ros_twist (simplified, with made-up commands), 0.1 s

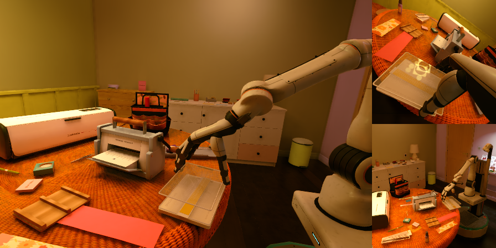R 556 95 64, 3 10 -99, 98 -22 0, 136, tips 21 -17 175, 30 150 176, 6 147 178, -17 150 173, -39 141 149. Base. Camera 517 655 363, 17 -96 -24, -98 -19 5

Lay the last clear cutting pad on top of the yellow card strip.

twist: {linear: {x: 0.000, y: 0.000, z: -0.030}, angular: {x: 0.00, y: 0.00, z: 0.00}}
gripper: {position: 0.129}
thumb: {thumb_x: 0.000, thumb_y: 0.000, thumb_z: 0.000}
index: {index_x: 0.000, index_y: 0.000, index_z: 0.000}
middle: {middle_x: 0.000, middle_y: 0.000, middle_z: 0.000}
ring: {ring_x: 0.000, ring_y: 0.000, ring_z: 0.000}
little: {little_x: 0.000, little_y: 0.000, little_z: 0.000}
cmd_vel: {linear: {x: 0.000, y: 0.000}, angular: {z: 0.00}}
